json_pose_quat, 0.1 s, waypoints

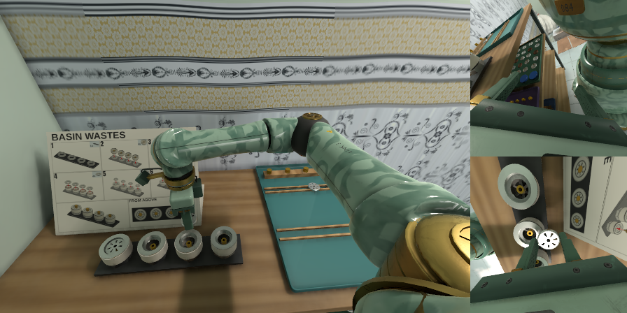R 500 -201 95, -1 -1 -100, 86 -50 0, 42. L 272 37 -18, -35 -82 -45, -53 57 -63, 110. Base. Head -43 33. Camera 169 -61 504, 61 -57 -54, -68 -73 0
{"right": {"position": [0.500, -0.201, 0.095], "rotation": [0.001, 0.867, 0.498, -0.004], "gripper": 0.042}, "left": {"position": [0.272, 0.037, -0.018], "rotation": [0.293, 0.164, -0.836, 0.433], "gripper": 0.110}, "base": [0.000, 0.000, 0.000], "head": [-0.749, 0.575]}

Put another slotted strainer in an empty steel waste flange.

{"right": {"position": [0.515, -0.131, 0.094], "rotation": [-0.001, 0.876, 0.482, 0.000], "gripper": 0.037}, "left": {"rotation": [0.289, 0.159, -0.838, 0.435]}, "base": [0.000, 0.000, 0.001], "head": [-0.748, 0.583]}
